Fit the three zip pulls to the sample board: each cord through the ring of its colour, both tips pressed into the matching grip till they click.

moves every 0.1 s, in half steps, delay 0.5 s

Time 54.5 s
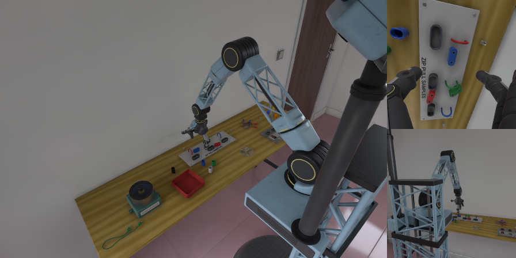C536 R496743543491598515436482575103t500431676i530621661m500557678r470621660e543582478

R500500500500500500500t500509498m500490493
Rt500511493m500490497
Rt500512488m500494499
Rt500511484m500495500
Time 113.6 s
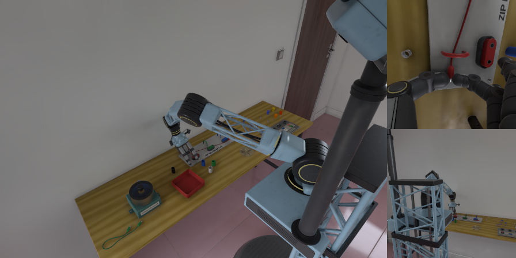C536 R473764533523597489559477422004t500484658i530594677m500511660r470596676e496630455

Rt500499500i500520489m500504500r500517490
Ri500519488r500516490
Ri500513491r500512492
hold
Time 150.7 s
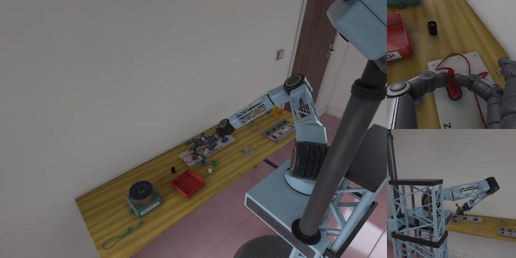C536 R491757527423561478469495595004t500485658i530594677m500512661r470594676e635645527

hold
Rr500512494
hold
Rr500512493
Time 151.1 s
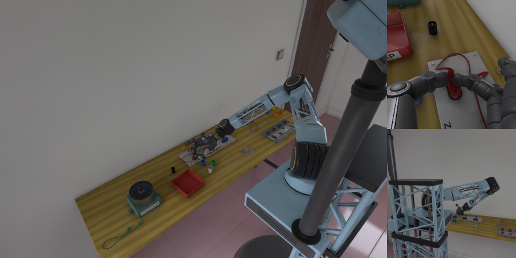C536 R491757527423561478469495595004t500485659i530594677m500512661r470594676e635645527

Rr500512492
Rr500510493
Rr500507496
hold
hold
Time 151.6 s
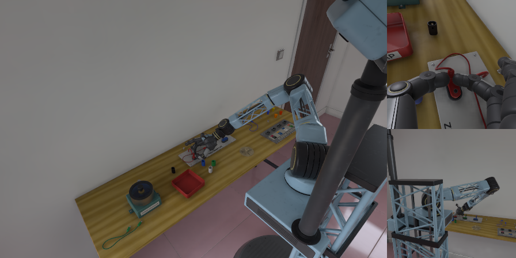C536 R491757527423561478469495595004t500485659i530594677m500512661r470603672e635645527

hold
Rr500510491
Rr500511491
hold
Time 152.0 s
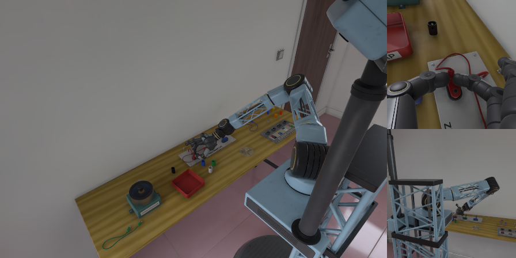C536 R491757527424561478469495595004t500485659i530594677m500512661r470615664e635645527

hold
hold
hold
hold
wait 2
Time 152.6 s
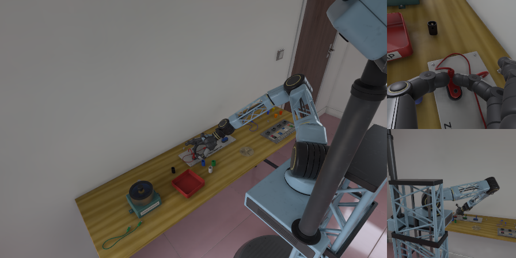C536 R491757527424561478469495595004t500485659i530594677m500512661r470625656e635645527

R500502500498500501500
R501502502495500503500
R501502502492500505500
R501502502492500505500
R499502503492500505500
R498502501492500505500
R500504500
R500504500
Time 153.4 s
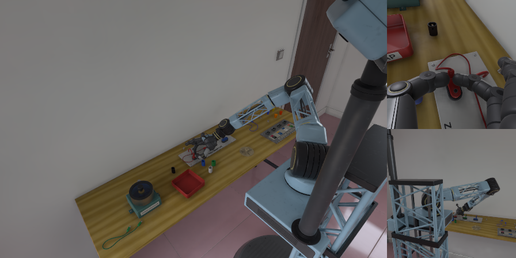C536 R491757527423559477469497595004t500485659i530594677m500512661r470626656e636647527

hold
R500506500
hold
R499508498
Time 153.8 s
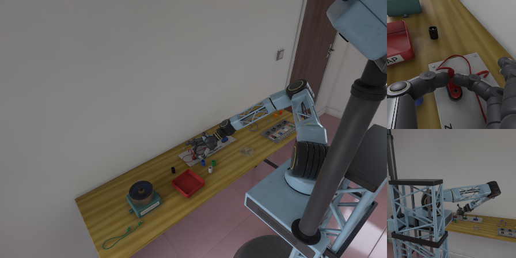C536 R491757527420554473469502595004t500485659i530594677m500512660r470626656e640653527

hold
R500506500
hold
hold
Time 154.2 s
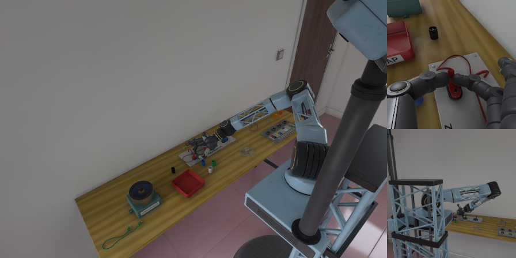C536 R492757527420554473469502595004t500485659i530594677m500512660r470626656e640654526

hold
hold
hold
R501506497
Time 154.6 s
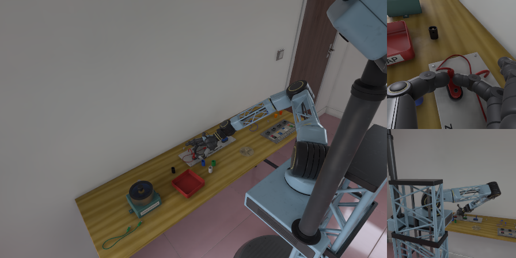C536 R492757527420554473469502595004t500485659i530594677m500512660r470626656e640654527

hold
hold
R500504500
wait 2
Rt500507496m500489494
Rt500501500m500499500
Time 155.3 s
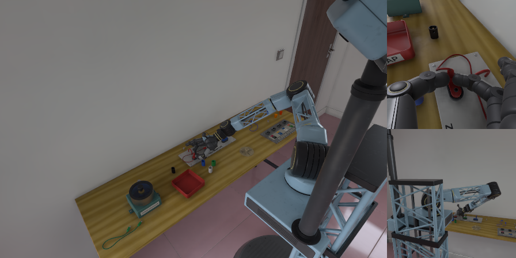C536 R492758527420554474469502595004t500485659i530594677m500512660r470626656e640654526

Rt500499500m500501500
hold
R499500498t500498500m500502500
Rt500497500i500510495m500503500
Rt500496499i500517491m500505500r500499501
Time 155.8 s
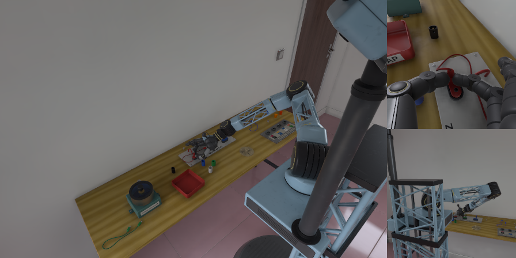C536 R492758527420554473469502595004t500484659i530594677m500512660r470626656e640654526

Rt500498499i500523486m500504500
Ri500519487
Ri500513490r500499501
Ri500508493
R498498501i500505496
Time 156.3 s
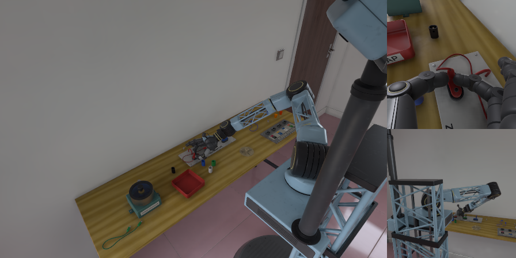C536 R492758527420554473469502595007t500483659i530596676m500513660r470626656e640655527

Ri500503497
hold
hold
R500494500504500495500i500504496
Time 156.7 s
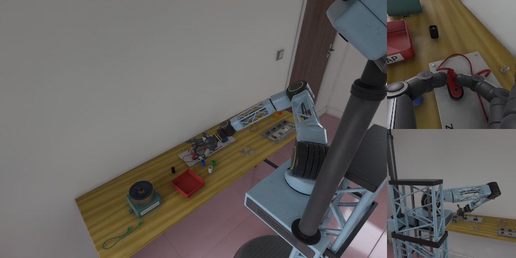C536 R492758527420554473469502595013t500481658i530619662m500517660r470625656e640655527

R499488498508500487500i500505496
R498486497512498478500e439400501
R497486495515496471500i500505496e419380496
R497486499516496470500i500501498e401372488
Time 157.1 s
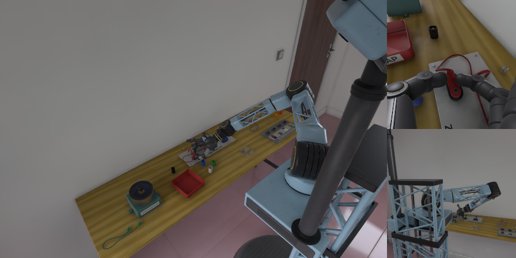C536 R491758527420554473469502595013t500481658i530622659m500517660r470625657e640654527

R496488498516496470500e390374478
R496492498517496467500i500501499e379380468
R496494498517496467500i500505496e371388459
R496494498517496467500i500505496e369396452
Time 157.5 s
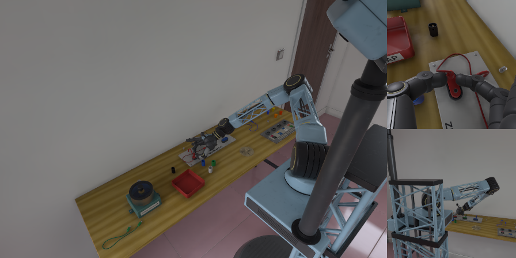C536 R491756527425562476469499595013t500481658i530623658m500517660r470625657e633643527

R497494499517496467500
R497494499516494466500e372422438
R496494498516494466500
R499494498516496466500e387448435
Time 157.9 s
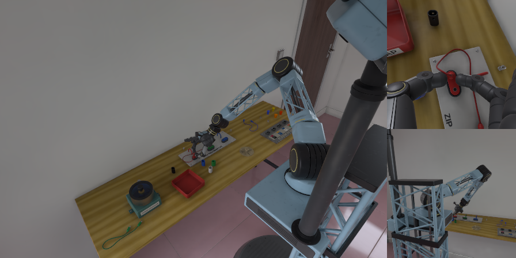C536 R491754526441579483466495594013t500481658i530621661m500517660r470625657e612618523

R496494498516496466500
R499496498517494463500e395472437
R496494498518492462500e404486443
R497496499513494472500
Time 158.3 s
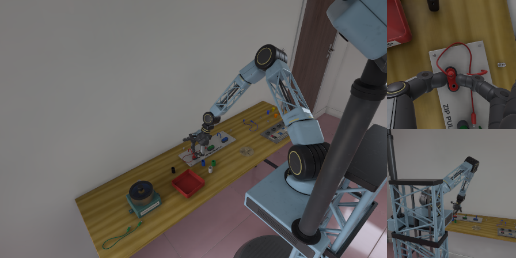C536 R491753526461592491461493592013t500481658i530624658m500517660r470625657e586599512

R499498498506498487500
R501500502
hold
Rt500501500i500501499m500499500
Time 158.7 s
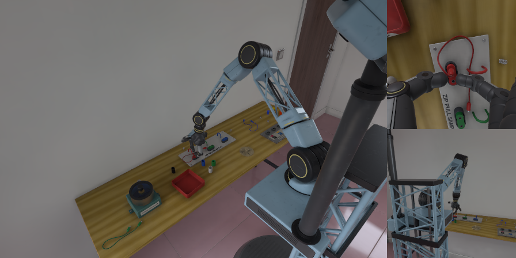C536 R491752526484599501456492590013t500481658i530624658m500517660r470625657e564590499

R499500498t500505500m500495500
R496498498
Rt500505500m500495500
R497500499t500504500m500495500
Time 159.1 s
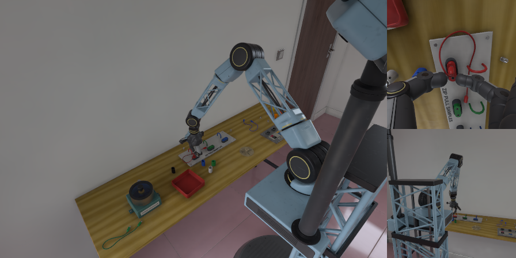C536 R491752526496600506453493588013t500481658i530624658m500517660r470625657e556589494

Rt500504500m500495500
Rt500504500m500495500
Rt500504500m500495500
Rt500505499m500494499
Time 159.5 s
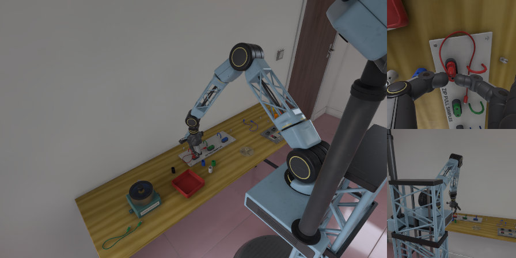C536 R490751526497600506453493588007t500484658i530623659m500514660r470625657e555590494

R500502500t500505499m500494499
R500504500t500502498m500495497
R500510500t500507495i500499501m500487492r500497503
R500518500t500511492i500495504m500480486r500493506
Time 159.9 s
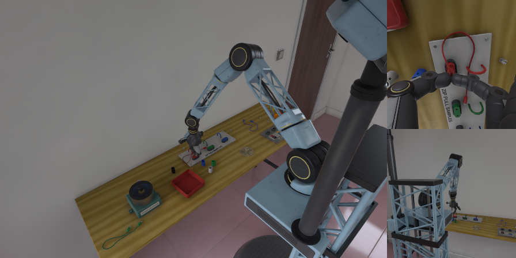C536 R490752526497600506453493588000t500488658i530623659m500509661r470625657e555590494

R500522500t500514491i500492507m500477485r500491508
R502528499i500491507r500492507
R502532499i500492506m500478486r500492506
R502530499i500492506r500492506
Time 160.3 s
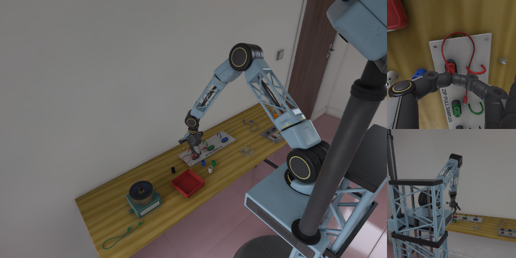C536 R490752526496600506453493588000t500489659i530623659m500508662r470625657e555590494

R504528500t500513493i500493505m500478487r500494504
R503528501r500494504
Ri500499501r500497502
Rr500497502
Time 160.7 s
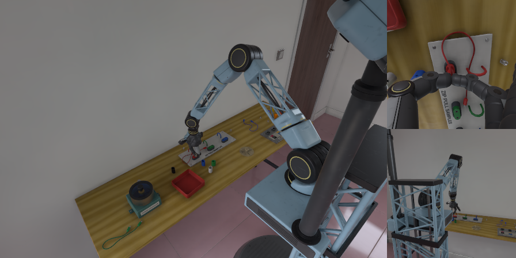C536 R489754526496600506453493588000t500489657i530616665m500508660r470617664e554591495

hold
R502520499
R502514499
R500506500i500501499
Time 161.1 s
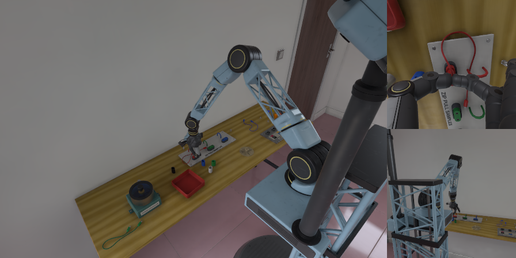C536 R489754526496600507453492588000t500490656i530608671m500509658r470608670e553592495

R502500499e505502504
R502498499e505498504
R503494501e503496501
Re502498499
R500498500m500478485
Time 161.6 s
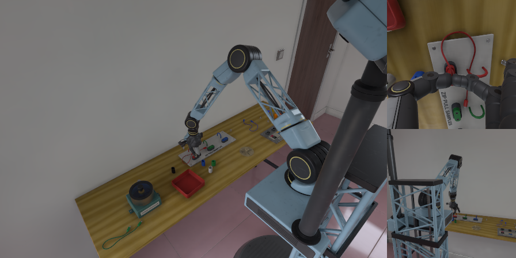C536 R489754526496600506453493588000t500490657i530607671m500508659r470606672e553591494

R500502500
R500508500
R500512500
R500516500
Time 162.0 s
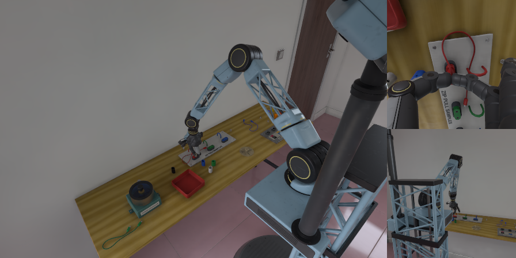C536 R489753526497600506453493588000t500489658i530603673m500508661r470606672e554591495

R502522499
R502528499m500478486
R502530499
hold
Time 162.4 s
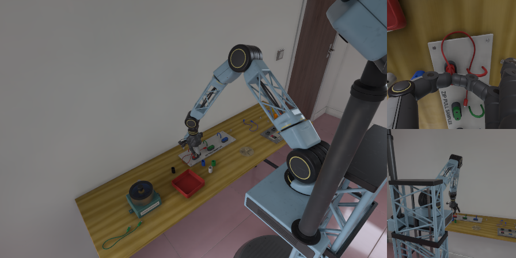C536 R489753526496600506453493588000t500489658i530603673m500508661r470606672e554591495

hold
R500520500
R500512500
R500506500
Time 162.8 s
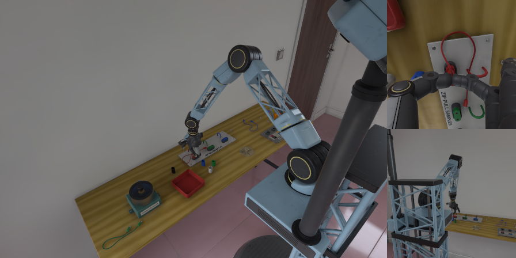C536 R489754526496600507453492588000t500490656i530603673m500508659r470606672e554592495

R502500499
R502496499
R500494500
R500496500
hold
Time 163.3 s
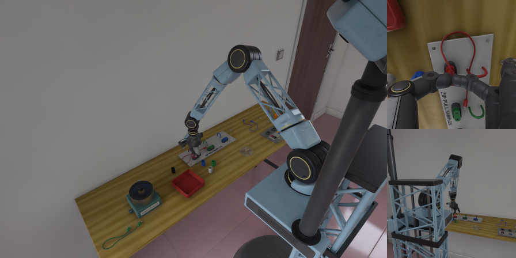C536 R489754526496600506453493588000t500489657i530603673m500508659r470606672e554592495

hold
Rm500478485
Rt500512492i500504498m500481487r500502499
Rt500504496i500508494m500492493r500509494
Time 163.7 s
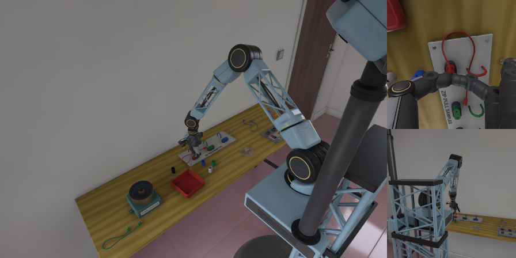C536 R489753526497600506453493588000t500489658i530603673m500507661r470606672e554591494

Rt500495499i500515489m500505498r500513490
Rt500491499i500512491m500510499r500510492
Rt500491500i500513490m500511500r500506495
Ri500510492m500508501r500507495
Rt500497501m500503501
Rr500505496
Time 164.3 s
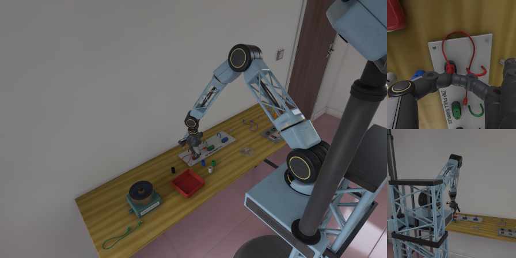C536 R489753526497600506453493588000t500489658i530606672m500508661r470608670e554591494

R500494500m500499500r500507494
R500486500t500501500
R508478509501502497500e513488499
R521474525504504495500e513486499
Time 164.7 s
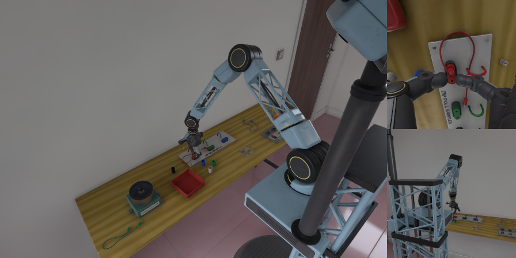C536 R489753526497600506453493588014t500481658i530621660m500518660r470615666e554591494

R538484547506506491500
R553500568509508485500
R561512580511510483500
R561514580511510483500
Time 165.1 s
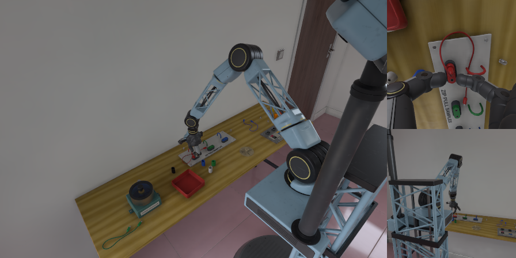C536 R489751526497600506453493588015t500480658i530625657m500518660r470623659e555590494

R554512565510508486500e488518508
R537510545508504490500e491514504
R519504526506502494500e490508499
R508502509e493502497
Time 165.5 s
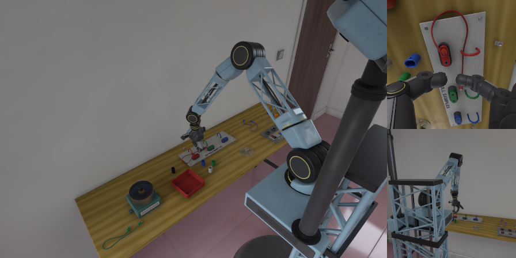C536 R497748535504599510457492590014t500480658i530625657m500518660r470624657e556588494

Re496500498
hold
hold
R497510499506498491500
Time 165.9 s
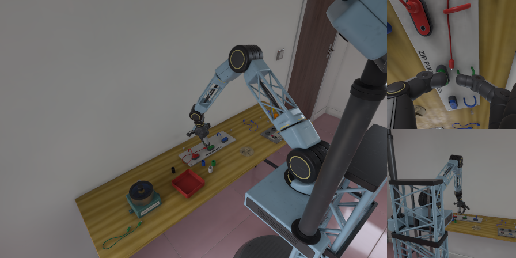C536 R508751549514598516461490592014t500480658i530625657m500518660r470625657e555592496

R496522498512498482500
R488538493520496473500e416542473
R490544495524494468500e414560482
R493542497519496474500e429556486
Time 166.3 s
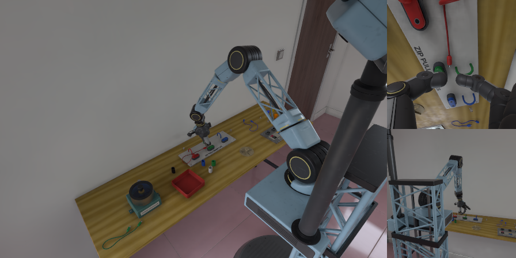C536 R509751551515597517461490592014t500480658i530625657m500518660r470625657e554592495

R494532499512498485500e451540487
R497522499507498493500e471526492
R502516499e487516499
R503508501500500500500e496506500
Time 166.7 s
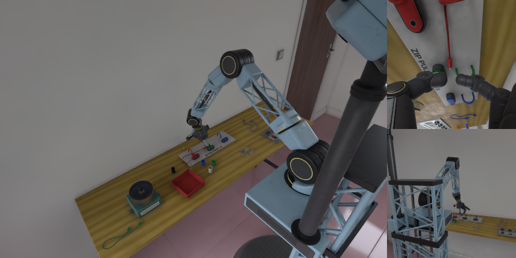C536 R508756550525593525459487590014t500480658i530625657m500518660r470625657e543597492

Re497502499
R500502500
hold
Rt500501500m500498500
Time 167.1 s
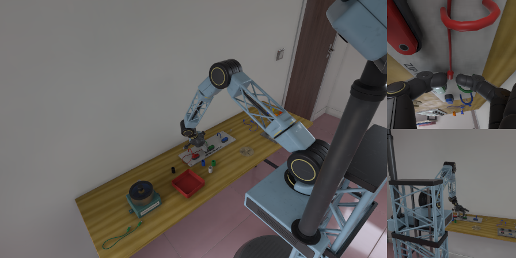C536 R507763550537586534455484588014t500480658i530625657m500518660r470625657e533606490

Rt500504500m500495500
hold
Rt500504500m500495500
Rt500503500m500495500
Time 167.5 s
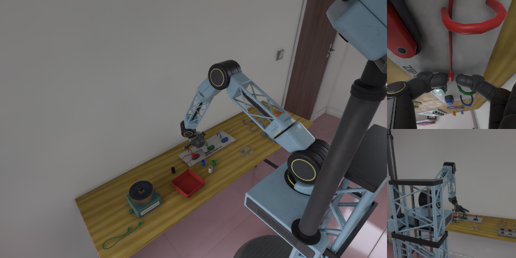C536 R508764550537586534455484588013t500481658i530625657m500518660r470625657e532606490

Rt500499501m500499500
Rt500500499i500498502m500497498r500498502
Ri500496504r500496504
Rt500502499i500494505m500496498r500494505
Rm500497499r500495504
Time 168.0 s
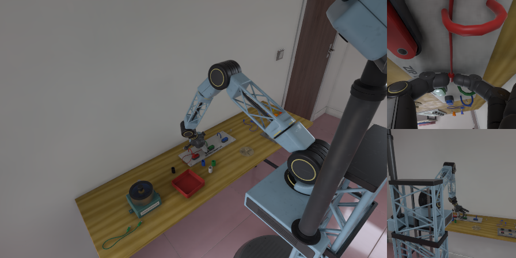C536 R508764550537586534455484588005t500485657i530625657m500513660r470625657e532606490

Ri500496503r500496503
Ri500495504r500495503
Ri500495504r500495504
Ri500495503r500494504
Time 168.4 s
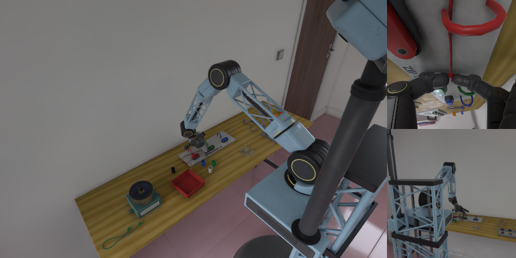C536 R508764550537586534455484588005t500484657i530622659m500512660r470622659e532606490

R500500500i500498501
R500496500i500499501
R500488500i500498501
R500476500
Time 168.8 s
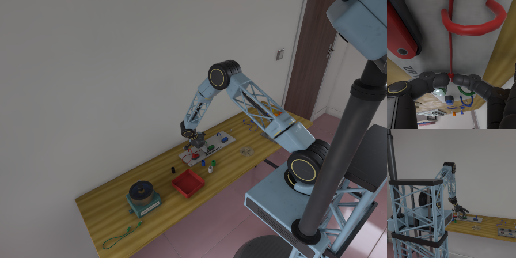C536 R508764550537587534455484588005t500484657i530616664m500512660r470615664e532606490

R500470500i500499500
R500472500i500499500
R501480502
R501490502
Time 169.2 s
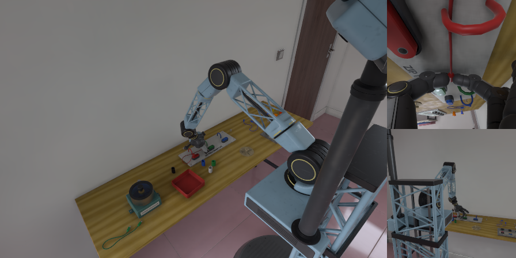C536 R508763550537586534455484588005t500484658i530614666m500512660r470610668e532606489

hold
hold
R501498497494500509500i500501500m500495498
R500496493486498519500t500504498i500498502m500493496r500497502
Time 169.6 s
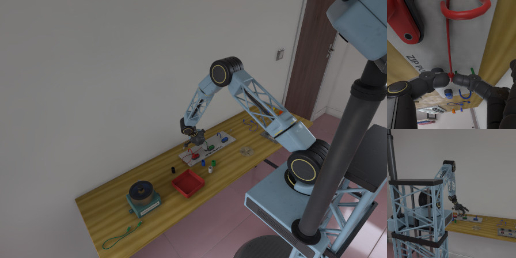C536 R508758550536587534455484588005t500484658i530610667m500512660r470610668e534602488

R503492491477498531500t500507496i500495504m500489494r500493504e573462529
R501492487472498542500t500508496i500492505m500487493r500492505e591458534
R500490488473496543500t500509495i500492504m500485492r500492505e599464538
R501490490476496540500t500511494i500494503m500483490r500492504e599480543
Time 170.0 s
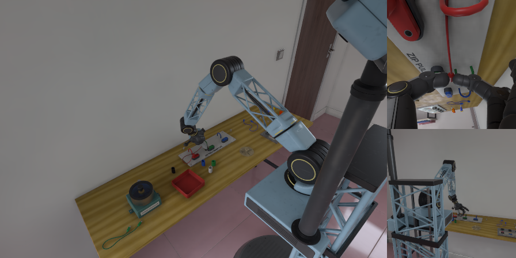C536 R507757550536587534455484588005t500484658i530610668m500512660r470610668e534601488

R499492491477498534500t500512493i500494503m500482488e601492546
R499494491478498533500t500513492i500494503m500480487r500495502e607506552
R499494491478498533500r500497501e611514554
R502494492478498533500t500514491m500479486e617524555
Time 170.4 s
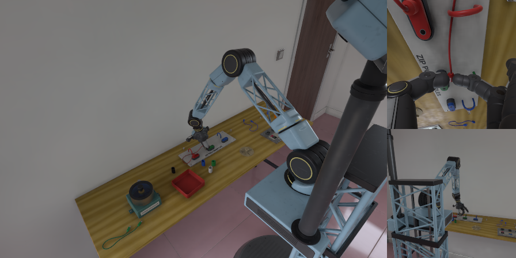C536 R507756547514597520456488589004t500484658i530605672m500512660r470604672e547594493

R499494491478498533500r500498501e619534554
R499494491480498535500e624542551
R499492491478498536500e628556550
R499492491478498536500e629568548
